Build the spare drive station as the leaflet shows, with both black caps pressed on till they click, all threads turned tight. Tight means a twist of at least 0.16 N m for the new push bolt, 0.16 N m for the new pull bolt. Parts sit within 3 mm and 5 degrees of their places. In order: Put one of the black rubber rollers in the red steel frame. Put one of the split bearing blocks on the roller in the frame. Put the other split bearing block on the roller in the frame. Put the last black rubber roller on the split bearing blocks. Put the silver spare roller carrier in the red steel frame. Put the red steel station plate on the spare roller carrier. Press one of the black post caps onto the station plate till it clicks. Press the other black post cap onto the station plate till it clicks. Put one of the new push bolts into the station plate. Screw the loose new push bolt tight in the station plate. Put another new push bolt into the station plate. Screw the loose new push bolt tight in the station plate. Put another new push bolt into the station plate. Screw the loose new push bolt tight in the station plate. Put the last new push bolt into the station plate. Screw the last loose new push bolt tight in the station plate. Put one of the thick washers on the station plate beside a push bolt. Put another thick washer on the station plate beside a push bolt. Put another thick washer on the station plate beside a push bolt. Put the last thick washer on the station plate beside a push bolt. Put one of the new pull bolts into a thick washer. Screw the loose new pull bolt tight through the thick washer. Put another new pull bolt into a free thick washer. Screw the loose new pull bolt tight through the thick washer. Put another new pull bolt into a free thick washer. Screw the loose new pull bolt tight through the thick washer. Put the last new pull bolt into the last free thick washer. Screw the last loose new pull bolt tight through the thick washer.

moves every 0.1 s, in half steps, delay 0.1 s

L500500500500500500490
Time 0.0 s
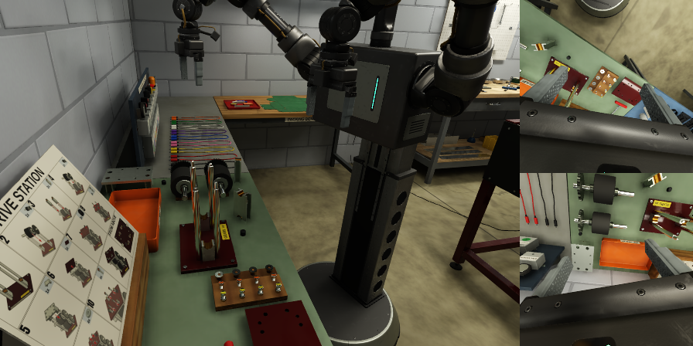C526 R444549521500600500556500417110e480475573 L543556445500600500556500417110e591463407

R504516500500496500500 L500496496500488502500
R512544502500490500500 L502492490502466502500
R520582505500474500500 L503490482504446504500
R526614509500452500500 L503494474506434504500
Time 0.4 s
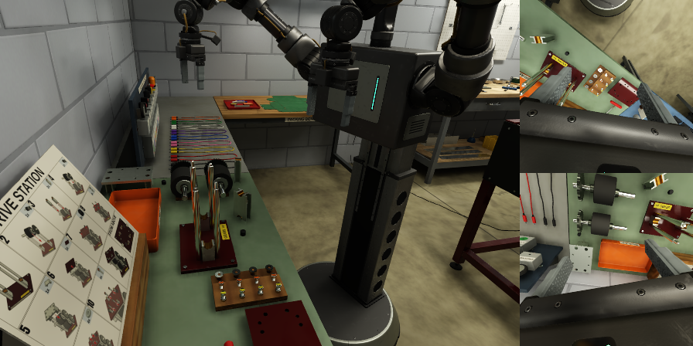C526 R446554521500600500559500419110e479477574 L543555444499600500566501425100e592463406

R532636509500430500500 L503498468506430504500e529510471
R536642511500418500500e455576524 L503502466506430504500e529510471
R539644515500412500500e451592524 L503504466506430504500e527512471
R539640521498412500500e455600524 L505506468508430502500e525516469
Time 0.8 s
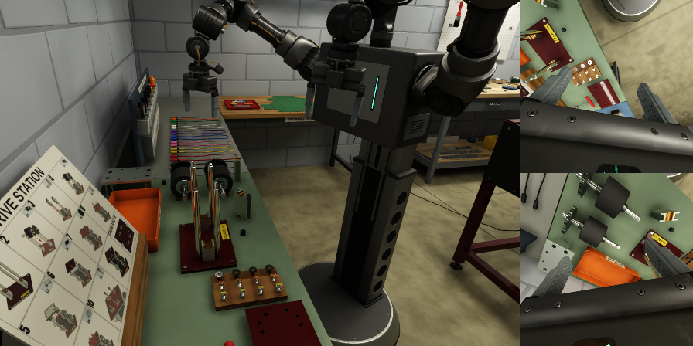C526 R451580523500600501589501454110e471488578 L543554438495600503592506462100e597465401

R543640526498414500500e459604523 L505508468508428502500e525518471
R545638528500418500500e463610521 L503508470510428502500e525518471
R543632528500434500500e469608517 L503506470510428502500e525518473
R539626527500454500500e478598511 L505506470510430502500e525516473
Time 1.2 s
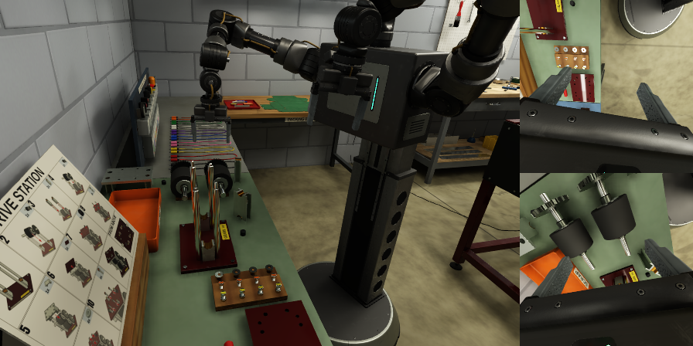C526 R459603527500600500600500502110e463508582 L544556433492600505600508503100e602468395

R529608519500474500500e484588507 L505506472510430500500e525518475
R518584511e490572502 L505506472512430500500e525518475
R504552502 L505504472512430500500e527518477
R500526500 L505504470512430500500e527518477
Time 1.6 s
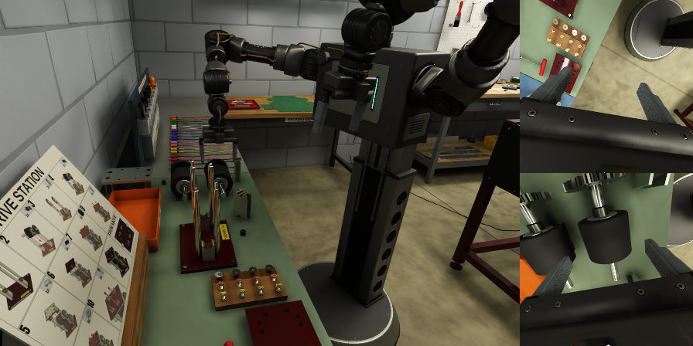C526 R464626531500600500597500524110e459525584 L545557427487599508584506553100e606472390

L505506472514430498500e527520477
L507506472516430499500e527522477
L507504474516430499500e529518479
L505504474514430498500
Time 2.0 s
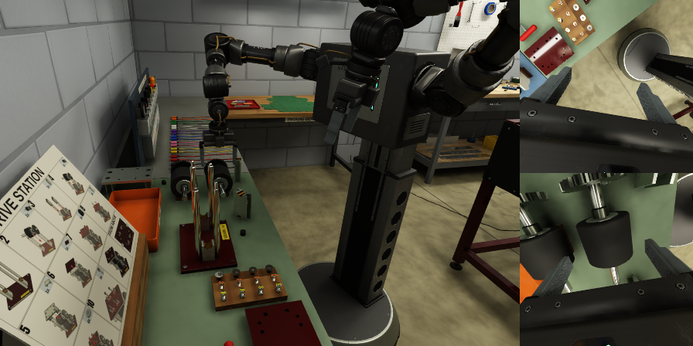C526 R464628531500600500597500524110e459528583 L546558421484598511551499586100e612476385

L505504474516430497500
L505504474516430497500
L507502472518430497500
L507502472518432497500e531520485
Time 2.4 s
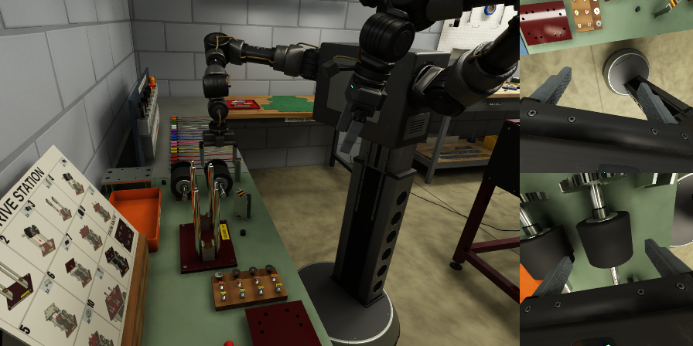C526 R464628531500600500597500524110e459528583 L547559416480597513508488599100e617480381

L507502472520432497500e532518487
L507502474520432495500
L507502474520432495500
L507502474520432495500
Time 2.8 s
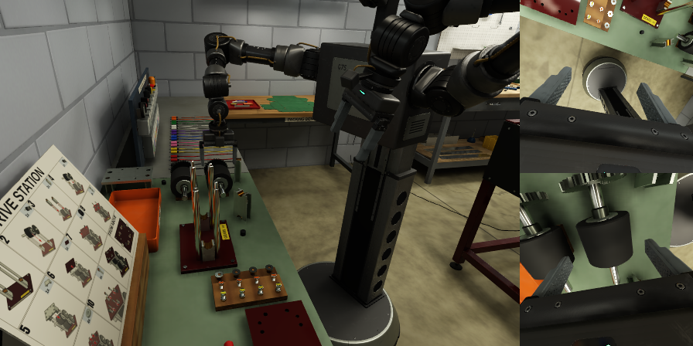C526 R464628531500600500597500524110e459528583 L548559412477596515469477592100e623483379

L507502472522432495500
L507502472522432493500
L509502472522432493500e528520491
L507502472522432493500e528518493
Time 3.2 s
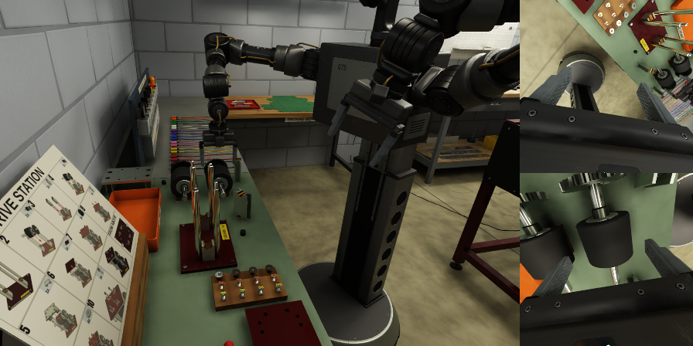C526 R464628531500600500597500524110e459528583 L549560406472594518428467561100e628489375

L507502472524434493500e528520491
L507504472526434491500e526524489
L509506472526434491500e526524489
R500500500 L509508472526434491500e526526491
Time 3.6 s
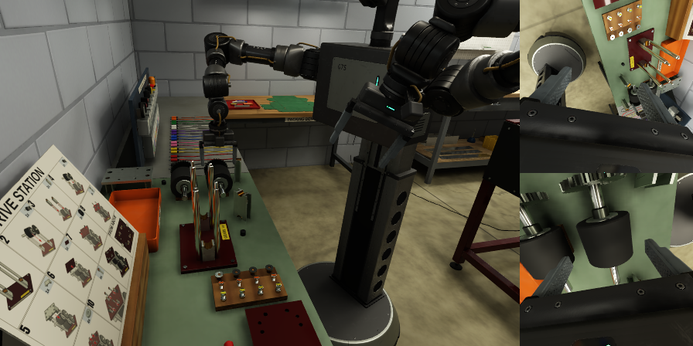C526 R464628531500600500597500524110e459528583 L550560401469593520410465524100e634492374

L509508472526434491500
L509512472526434489500
L507514472528436489500
L507516474528436489500
